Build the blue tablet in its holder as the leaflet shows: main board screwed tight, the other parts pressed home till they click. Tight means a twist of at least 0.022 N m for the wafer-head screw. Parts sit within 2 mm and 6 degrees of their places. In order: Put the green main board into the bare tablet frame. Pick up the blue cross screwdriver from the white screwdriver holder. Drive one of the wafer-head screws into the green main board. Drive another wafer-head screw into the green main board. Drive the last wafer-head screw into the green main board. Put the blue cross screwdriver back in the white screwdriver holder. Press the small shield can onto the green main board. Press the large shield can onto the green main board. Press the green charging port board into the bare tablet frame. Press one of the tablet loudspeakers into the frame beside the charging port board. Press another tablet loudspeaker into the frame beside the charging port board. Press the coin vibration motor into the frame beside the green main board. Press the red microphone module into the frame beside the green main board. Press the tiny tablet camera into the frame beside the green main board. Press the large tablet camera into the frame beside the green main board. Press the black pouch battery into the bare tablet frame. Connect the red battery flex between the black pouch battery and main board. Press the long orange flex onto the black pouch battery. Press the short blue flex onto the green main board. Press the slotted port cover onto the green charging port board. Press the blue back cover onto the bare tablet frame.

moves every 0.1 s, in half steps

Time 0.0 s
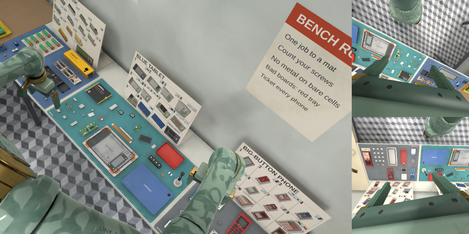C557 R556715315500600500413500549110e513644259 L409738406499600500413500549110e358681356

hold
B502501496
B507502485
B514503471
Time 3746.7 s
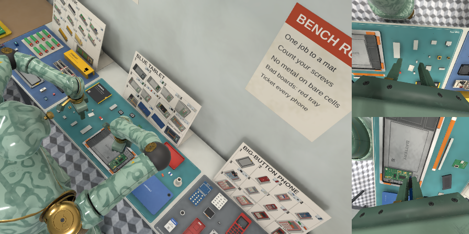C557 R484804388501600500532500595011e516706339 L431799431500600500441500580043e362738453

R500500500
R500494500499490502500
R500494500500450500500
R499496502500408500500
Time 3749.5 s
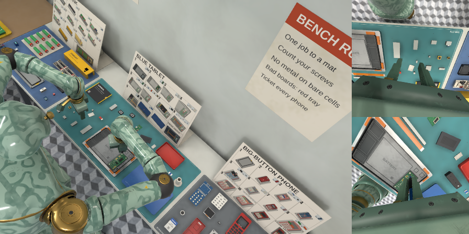C557 R484803388500600500593500536011e524741328 L431799431500600500441500580043e362738453

R502500501500394500500
R500500500500408500500
R500500500500430500500
R500500500500452500500
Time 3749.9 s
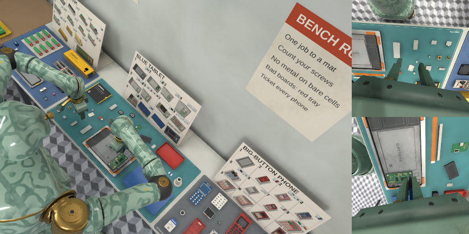C557 R484803388500600500560500580011e523745327 L431799431500600500441500580043e362738453

R500500500500474500500
R500502500
R500504500
hold
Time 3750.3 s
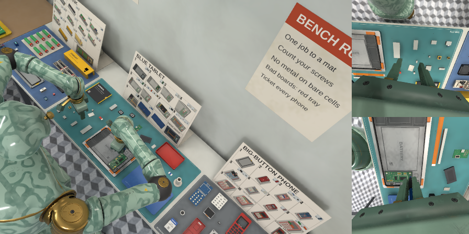C557 R484804389500600500550500587011e523746327 L431799431500600500441500580043e362738453

R501502498
hold
hold
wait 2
R499504497501548498500
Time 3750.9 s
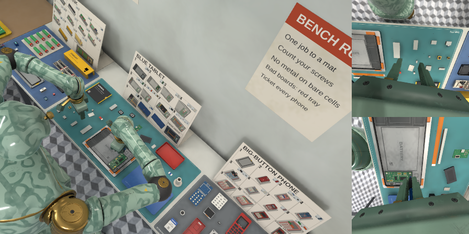C557 R484804388500600500553500585011e523746327 L431799431500600500441500580043e362738453

R497504497501596498500
R497504497500616500500
R496504498500618500500
R496504498500620500500
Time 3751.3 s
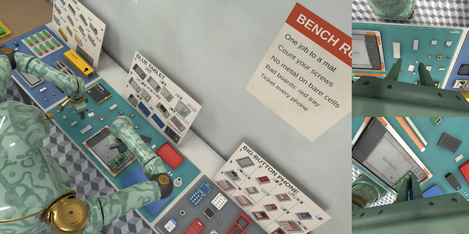C557 R484804388500600500596500529011e524742328 L431799431500600500441500580043e362738453

R498504499500620500500
R497504501500620500500
R497504501500620500500
R499504502500620500500
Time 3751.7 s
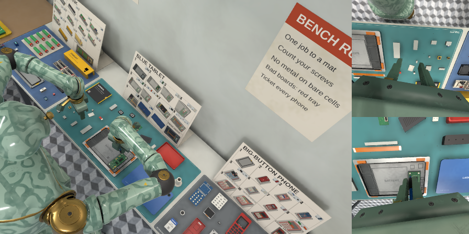C557 R483804388500600500578500437011e524737329 L431799431500600500441500580043e362738453

R499504502500620500500
R499504502501620498500
R500504500501620498500
R502504501500618500500
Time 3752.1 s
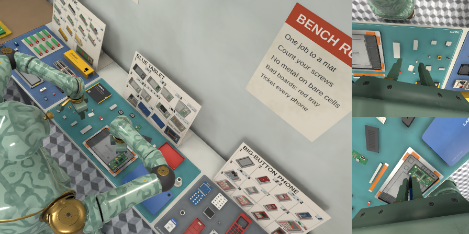C557 R483804389500600500513500401011e524732331 L431799431500600500441500580043e362738453

R502504501500618500500
R502504501500620500500
R500504500501620498500
R502504501500620500500
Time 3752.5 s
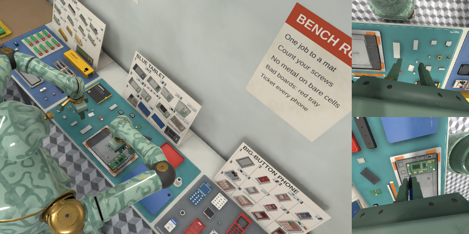C557 R483804389500600501426501433011e524727332 L431799431500600500441500580043e362738453

R503504499500620500500
R503504499500620500500
R503504499500618500500
R501504498500620500500
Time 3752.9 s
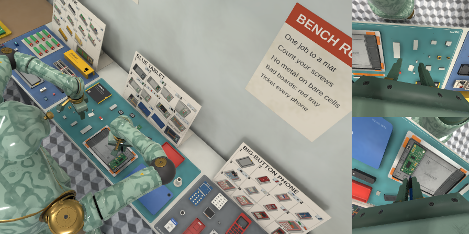C557 R483804389500600501400500501011e523722334 L431799431500600500441500580043e362738453

R501504498500620500500
R501504498500620500500
R502504496499620502500
R502504496499618502500
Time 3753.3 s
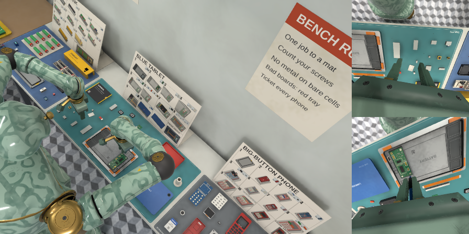C557 R484804389500600500445500584011e521716336 L431799431500600500441500580043e362738453

R501504498500618500500
R499504497500620500500
R499504497500612500500
R499504497500570500500
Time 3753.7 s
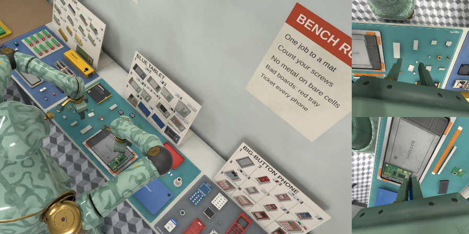C557 R484804389500600500516500599011e519710338 L431799431500600500441500580043e362738453

R501504498500526500500
hold
hold
R500496500500500500500
R498492499500492500500
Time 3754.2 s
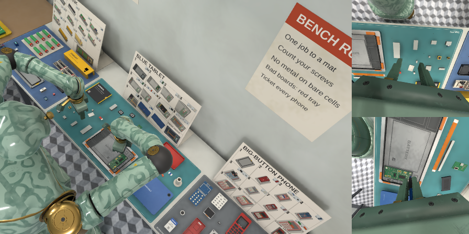C557 R484804388500600500527500596011e518709338 L431799431500600500441500580043e362738453

R497492501500454500500
R497496501500412500500
R499498502500392500500
R499498502500388500500
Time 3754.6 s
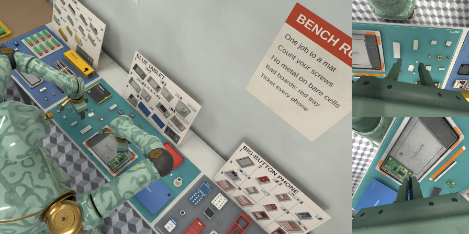C557 R484803389500600500475500597011e520712336 L431799431500600500441500580043e362738453

R499500502500386500500
R497500501500386500500
R497500501500388500500
R498500499501388498500
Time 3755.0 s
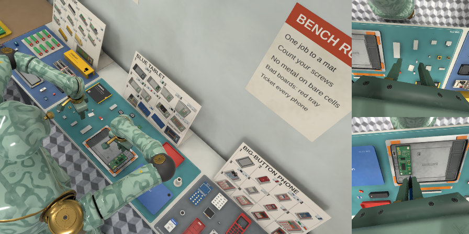C557 R483803389500600500412500547011e522719335 L431799431500600500441500580043e362738453

R499500497503386499500
R496500498503386499500
R497498497504386500500
R499498497506386502500
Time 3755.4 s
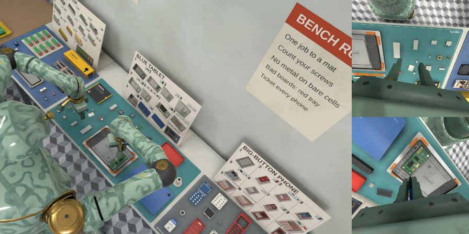C557 R483803389500600502403500477011e524725332 L431799431500600500441500580043e362738453

R500500496505386504500
R502500496505388504500
R503500499504388506500
R503500499504386506500
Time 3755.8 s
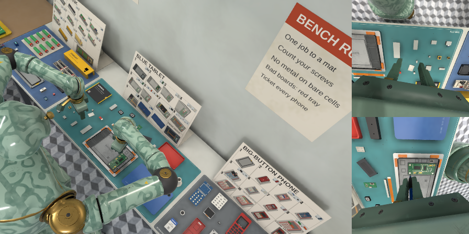C557 R484803389493600503460500408011e526731328 L431799431500600500441500580043e362738453

R502500501501386507500
R502500501499386506500
R501500503498386506500
R499500502498386506500
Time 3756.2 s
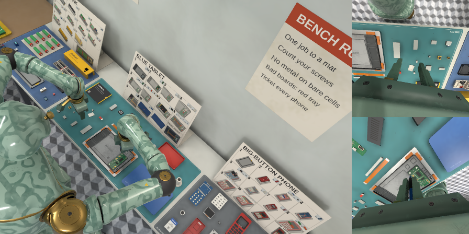C557 R484803389489599495541500409011e524736329 L431799431500600500441500580043e362738453

R498498504496386505500
R498500504496386505500
R497500503497386503500
R495500502497388501500
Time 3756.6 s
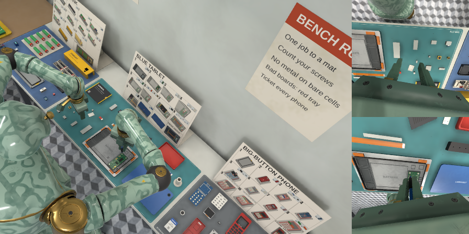C557 R484803390495599484595500469011e521740334 L431799431500600500441500580043e362738453

R493498501499388497500
R494500498501388498500
R497500497500398500500
R497498497500412500500
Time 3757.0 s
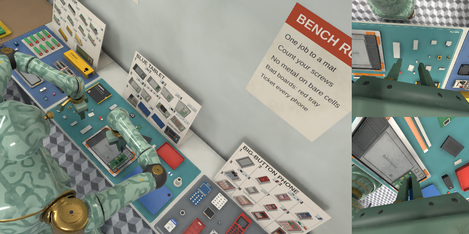C557 R483803390508599485589500546011e518744337 L431799431500600500441500580043e362738453

R496498498500432500500
R498500499500454500500
R498500499498476499500
hold
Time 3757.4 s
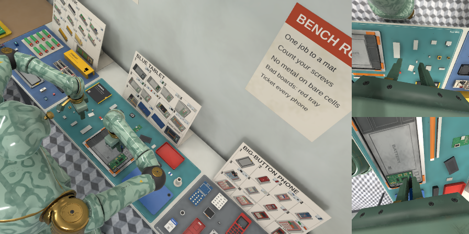C557 R482803390513599489566500575011e517747336 L431799431500600500441500580043e362738453

hold
hold
hold
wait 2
R501502498499498502500
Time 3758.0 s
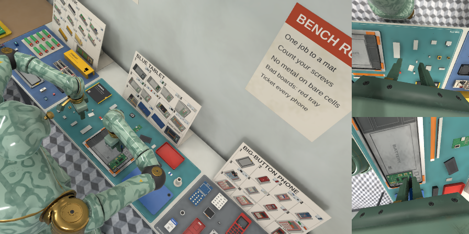C557 R482803390513598489566500576011e517746337 L431799431500600500441500580043e362738453

R503504499
R501504498
R500504500
R498502499
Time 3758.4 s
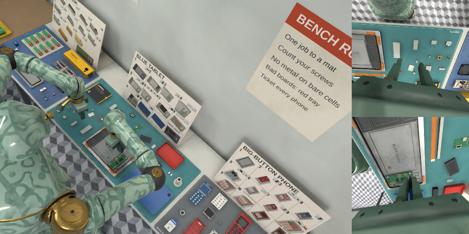C557 R483804390513599488565501576011e517747336 L431799431500600500441500580043e362738453

hold
hold
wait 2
R501502498500510500500
R500504500500524500500
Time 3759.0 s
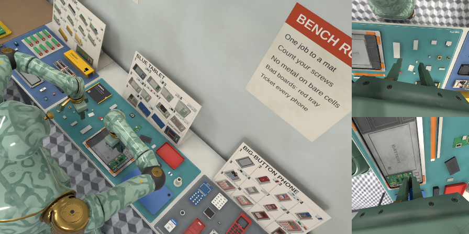C557 R483804390512599488567500574011e517747336 L431799431500600500441500580043e362738453

R500504500500536500500
R502506501500540500500
R503506499502540501500
R503506499500540500500
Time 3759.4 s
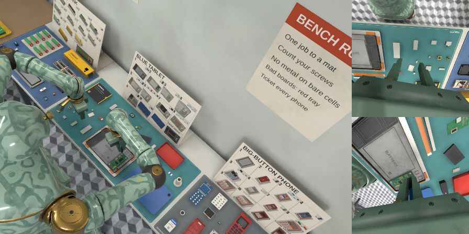C557 R483804390509599485584501554011e517745337 L431799431500600500441500580043e362738453

R503506499500540500500
R501506498501540498500
R501506498501540498500
R503506499500540500500
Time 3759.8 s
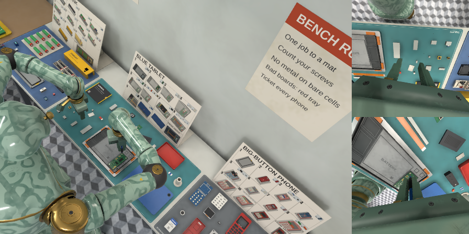C557 R483804390504599483597500524011e518743337 L431799431500600500441500580043e362738453

R503504499500540500500
R503506499500540500500
R503506499500540500500
R503506499500540500500
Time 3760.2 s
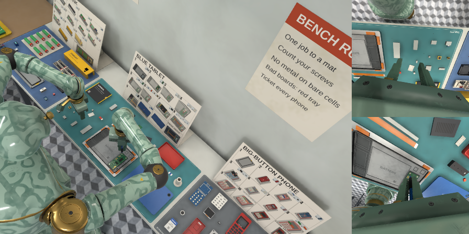C557 R483804390499598483600501499011e519742336 L431799431500600500441500580043e362738453

R503504499500532500500
hold
R501504498501506498500
R501504498501502498500
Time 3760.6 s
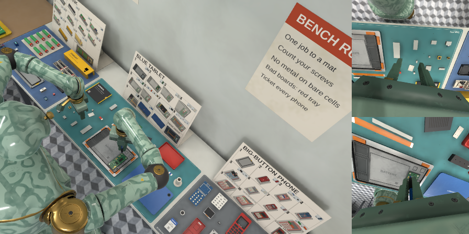C557 R484804390497599483599500485011e519741336 L431799431500600500441500580043e362738453

hold
hold
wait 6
R501506498500508500500
R501506498500524500500
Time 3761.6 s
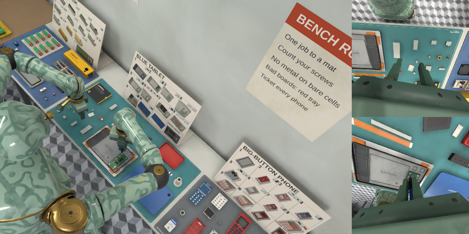C557 R484804390496598483598501480011e520741336 L431799431500600500441500580043e362738453

R501506498500534500500
R503504499500538500500
R503504497500540500500
R502504496501542498500
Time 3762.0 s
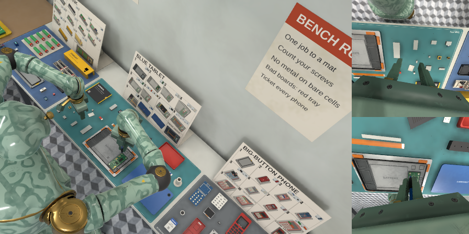C557 R484804390492598484590501457011e521740334 L431799431500600500441500580043e362738453

R501506498499540497500
R501506498498540499500
R502506496500540500500
R502506496500540500500
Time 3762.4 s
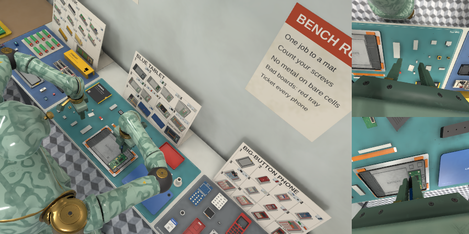C557 R484804389487598488572501430011e522739332 L431799431500600500441500580043e362738453

R502506496500540500500
R501504498498540499500
R501504498498540499500
R502506496500540500500
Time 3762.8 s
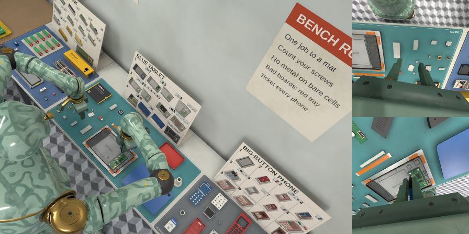C557 R484804389485598491552500415011e524738330 L431799431500600500441500580043e362738453

R502506496501532498500
hold
R501506498498504499500
hold
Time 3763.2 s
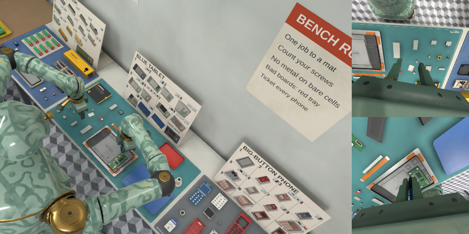C557 R485804389483598493539500408011e525737328 L431799431500600500441500580043e362738453

hold
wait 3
R500494500
R498490499
R498490499
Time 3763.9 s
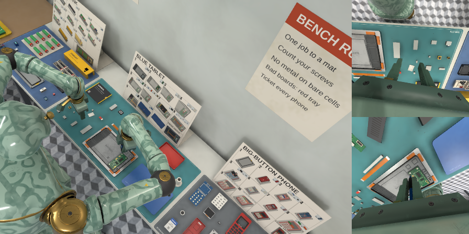C557 R485803389484598493539500408011e525737329 L431800431500600500441500580043e362738453

hold
hold
hold
R512486497502478501500
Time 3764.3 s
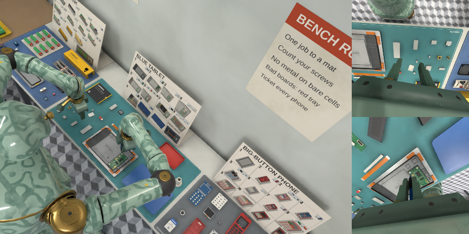C557 R485802389484598493541500409011e525736329 L431799431500600500441500580043e362738453

R527476492502454501500
R554480486500432500500
R578492481500416500500
R593498476500408500500
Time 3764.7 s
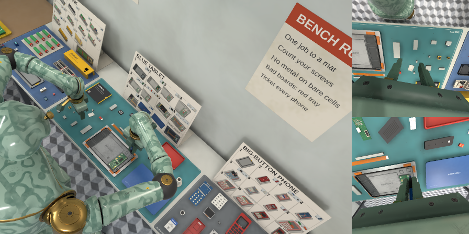C557 R498799386489598486581501442011e526736326 L431799431500600500441500580043e362738453

R593500474501406498500
R595500475501406498500
R593500476501406498500
R588504477501408498500
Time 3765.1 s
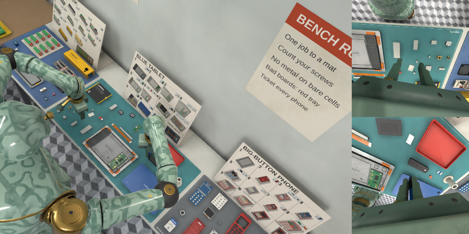C557 R517799381500599483600501506011e528740319 L431799431500600500441500580043e362738453

R579508477501414498500
R556514485500434500500
R529516493500454500500
R508512497501476498500
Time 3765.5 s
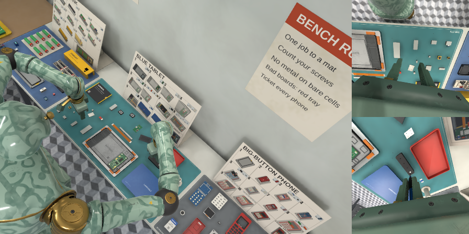C557 R527802378507599485588501548011e529745314 L431799431500600500441500580043e362738453

hold
hold
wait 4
R499502502
R499504502
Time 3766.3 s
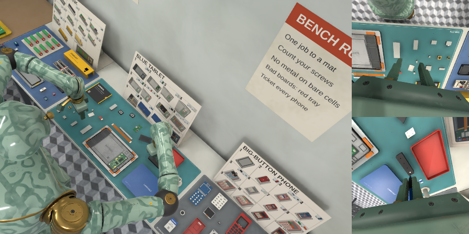C557 R527803378508599485587500549011e528745314 L431799431500600500441500580043e362738453

R497506501
R498504499
R498502499
R500500500
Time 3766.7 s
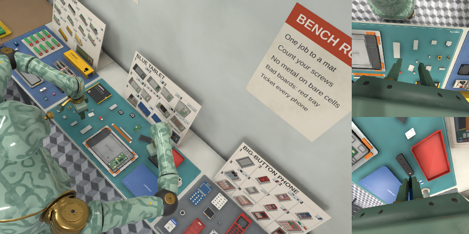C557 R527804379508599485587500549011e528746314 L431799431500600500441500580043e362738453

hold
hold
hold
R498498499
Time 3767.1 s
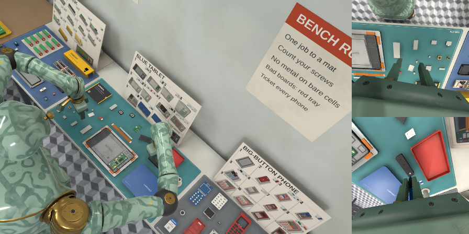C557 R527804379508599485587500549011e528746314 L431799431500600500441500580043e362738453

R498494499
R501492498
R498490499498498499500
R482480497498492499500
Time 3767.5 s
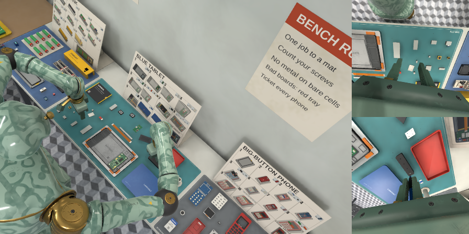C557 R527803379508599485587500549011e528745314 L431799431500600500441500580043e362738453

R461472494500484500500
R431480488500472500500
R405492484499460502500
R392498483499454502500
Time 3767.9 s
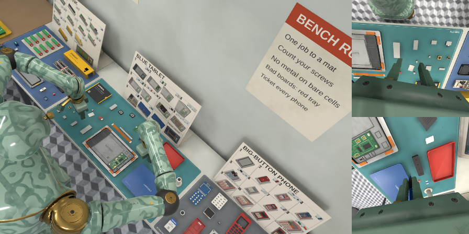C557 R517799377511599487579500562011e529744314 L431799431500600500441500580043e362738453

R388498483499452502500
R386498482499452502500
R386498482499452502500
R388500483500454500500
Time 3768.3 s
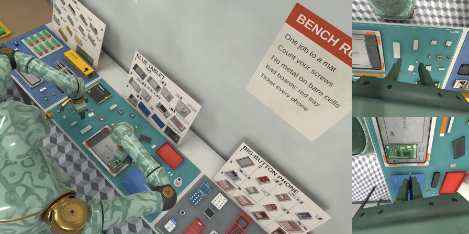C557 R491798373515599492549500587011e527745320 L431799431500600500441500580043e362738453

R396502484500456500500
R427512488499468502500
R459522494499484502500
R484518497
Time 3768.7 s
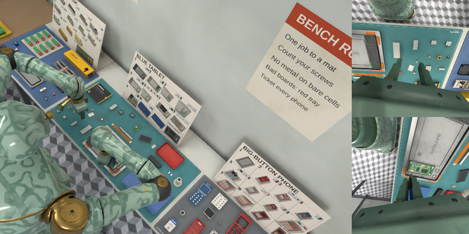C557 R475801371516599495528500596011e522748327 L431799431500600500441500580043e362738453

R494508498500498500500
hold
hold
R500498500
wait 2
